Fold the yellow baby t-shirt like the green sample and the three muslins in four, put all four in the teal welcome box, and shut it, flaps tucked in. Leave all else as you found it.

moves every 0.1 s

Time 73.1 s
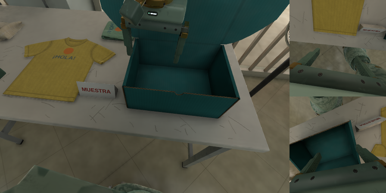C556 R505559320500600500403500526110e566503283 L408552303499600500597501475110e375489239 E514557

hold
E496490
E487465
E474432
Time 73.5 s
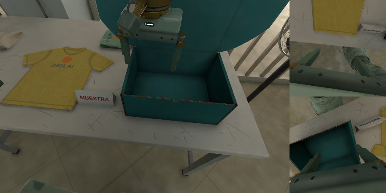C552 R502560319500600500403500523110e565504284 L406554299499600500597501478110e374491234 E512552

E463404
E457390
E460395
E469420
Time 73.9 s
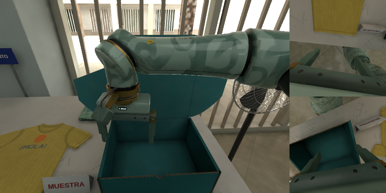C526 R487570313500600500400500506110e555514290 L395564277499600500600501495110e376501207 E503526

hold
hold
hold
hold
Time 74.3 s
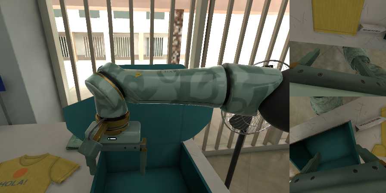C520 R483573312500600500400500501110e552517292 L393566272499600500600501499110e377503202 E500520

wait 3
E505501
E524506
E555514
E589524
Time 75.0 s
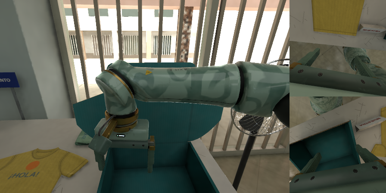C521 R491572313500600500401500510110e557516287 L398566281499600500600501490110e375503213 E505521

E616532
E632536
E634536
E621533
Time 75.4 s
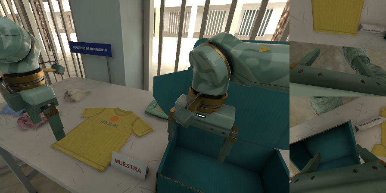C530 R536569306500600500419500559110e580513249 L440562325499600501581501441110e386499278 E536530

E594526
E558516
hold
hold
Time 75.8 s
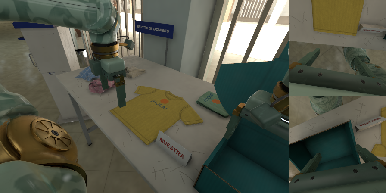C535 R560566290500600500443500582110e583511222 L475560340500600501558501418110e408497312 E554535

hold
hold
hold
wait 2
B500503500
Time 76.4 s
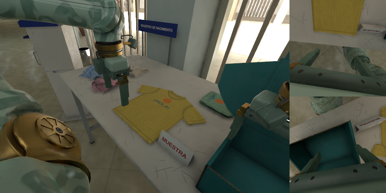C535 R560566289500600500444500583110e583511221 L476560340500600501557501418110e409497313 E555535

B501508501
L499500501 B501514503
R499500501 B501520504
L499500500 B502527504
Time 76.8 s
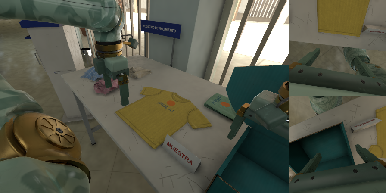C535 R560566290500600500444500583110e584511220 L476560340500600501557501418110e410497312 E555535

B503532505
B503537505
B503542506
B503546507
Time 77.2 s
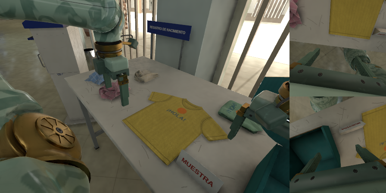C535 R560566290500600500444500583110e584511219 L476560340500600501557501418110e410497311 E555535

B504550508
B504554509
B504556509
B504557509
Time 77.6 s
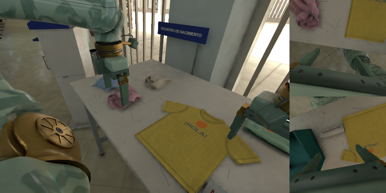C535 R560566289500600500444500583110e585511218 L476560340500600501557501418110e411497311 E555535

B504559509
B504560509
B504559509
B504558509
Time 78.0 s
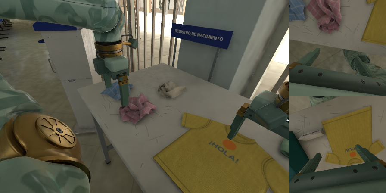C535 R560566289500600500444500583110e585511218 L476560340500600501557501418110e411497310 E555535

B504556509
B504554508
B504551508
B504548508
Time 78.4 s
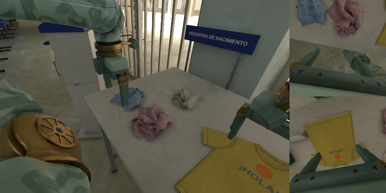C535 R560566289500600500444500583110e585511218 L476560340500600501557501418110e411497311 E555535

B503544507
B503539506
B503533505
B502528504
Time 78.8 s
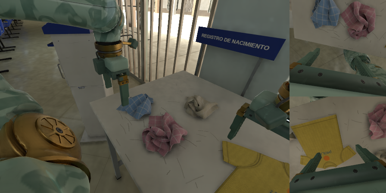C535 R560566289500600500444500583110e584511220 L476560340500600501557501418110e410497312 E555535

B501523503
B501517503
B501510502
hold
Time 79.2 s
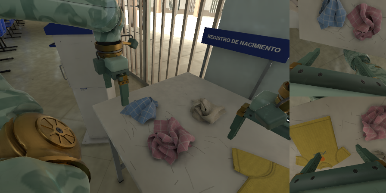C535 R560566289500600500444500583110e583511221 L476560340500600501557501418110e409497313 E555535

hold
hold
hold
hold
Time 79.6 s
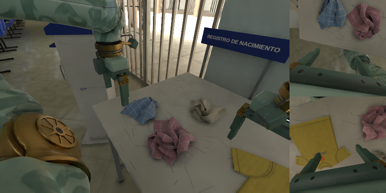C535 R560566289500600500444500583110e583511221 L476560340500600501557501418110e409497313 E555535

hold
E498501
E483505
E455514
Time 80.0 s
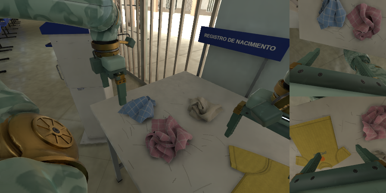C535 R558566292500600500441500581110e583510225 L472560339500600501560501420110e406497310 E553536

E421524
E391534
E371540
E365542
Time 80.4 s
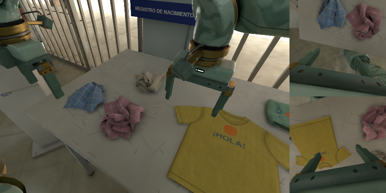C544 R523563313500600500411500545110e576507265 L425557317499600501589501455110e379494261 E526544

E374539
E397532
E431521
hold
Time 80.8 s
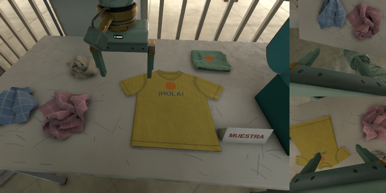C551 R486560318500600500400500504110e554504295 L395554280499600500600501496110e376491211 E502551

hold
hold
hold
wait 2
R501500501500500500494
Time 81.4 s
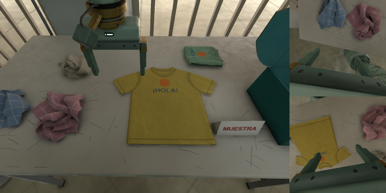C552 R483560317500600500400500501110e552504297 L393554277499600500600501499110e377491207 E500552

R505500510
R510501522500500500483
R514504533
R516508539500500500489
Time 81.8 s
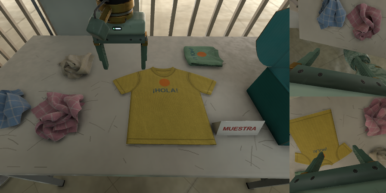C552 R487561326500600499400500501092e553506297 L393554277499600500600501499110e377491207 E500552

R516511540
R515513539501500500488
R513515536
R511518533501500500491
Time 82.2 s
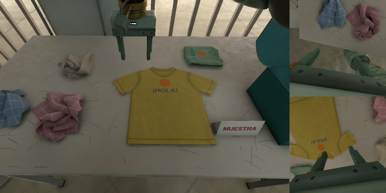C552 R493567343500600499400500501069e550511299 L393554277499600500600501499110e377491207 E500552

R510522531
R508527529501500500490
R507533527
R506536525501500500496
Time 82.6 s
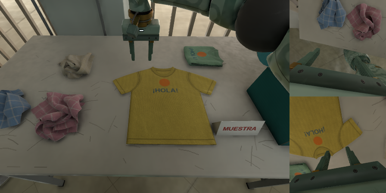C552 R498579356500600500400500501050e544521301 L393554277499600500600501499110e377491207 E500552

R504531518
R502523510e484514498
R500512505e490505497
hold
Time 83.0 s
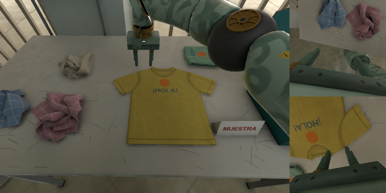C552 R499589362500600500400500501046e537529300 L393554277499600500600501499110e377491207 E500552

hold
hold
hold
hold
hold
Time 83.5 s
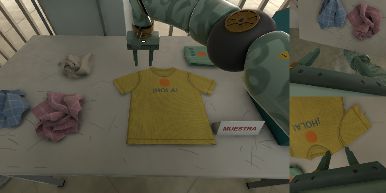C552 R499589362500600500400500501046e537529300 L393554277499600500600501499110e377491207 E500552

L502502500500500498500
L504506502500500495500
L507510504501500493500
L511514506501499490500
